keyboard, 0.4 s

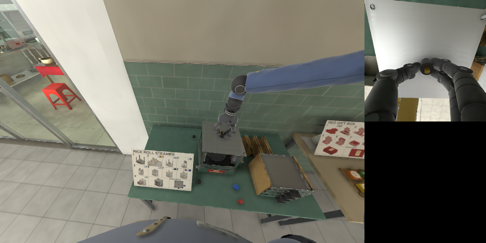R 268 642 515, -1 100 -1, 100 1 -10, 20, tips 0 -21 175, 15 21 178, -15 21 178. Base. Camera 977, 0 72 70, 100 0 0

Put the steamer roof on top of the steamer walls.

> f10 x15
